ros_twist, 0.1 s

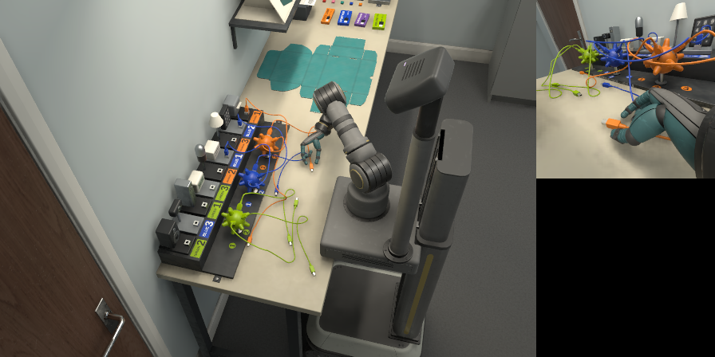R 290 -198 17, -24 74 -63, 95 31 0, 14, tips 12 20 105, 13 58 105, 5 37 63. Base. Camera -7 1073 1491, 22 -60 -77, -96 -27 -7

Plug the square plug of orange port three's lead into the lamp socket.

twist: {linear: {x: -0.001, y: 0.005, z: -0.013}, angular: {x: 0.00, y: 0.00, z: 0.00}}
gripper: {position: 0.014}
thumb: {thumb_x: 0.000, thumb_y: 0.000, thumb_z: 0.000}
index: {index_x: 0.000, index_y: 0.000, index_z: 0.000}
middle: {middle_x: 0.000, middle_y: 0.000, middle_z: 0.000}
cmd_vel: {linear: {x: 0.000, y: 0.000}, angular: {z: 0.00}}
